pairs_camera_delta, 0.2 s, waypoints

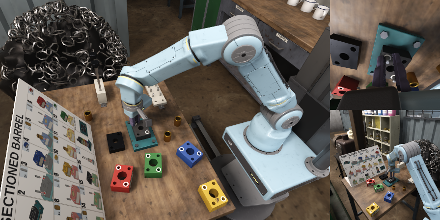R -117 45 804, -7 69 72, 65 -52 56, 14. Base. Camera 667, 7 -69 -72

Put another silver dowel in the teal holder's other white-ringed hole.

position x=+0 y=+0 z=+1 rotation rx=+0.1 ry=+0.0 rz=-0.1 grip=+8
